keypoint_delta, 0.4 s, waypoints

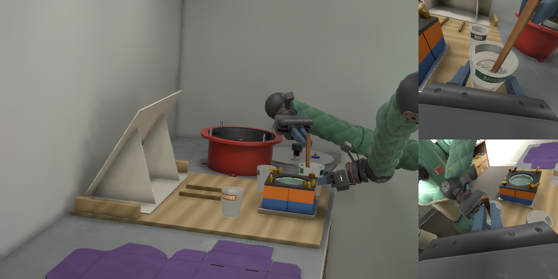R 317 420 2038, 34 37 -86, -93 -1 -37, 11. L 330 525 1995, -89 32 31, 33 0 94, 67. Base. Camera 576, 1 21 98, 100 -7 0

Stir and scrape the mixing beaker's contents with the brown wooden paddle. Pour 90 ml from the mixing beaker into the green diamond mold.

R514500499491500497510500505 L499500499499499496502499504 B500500501
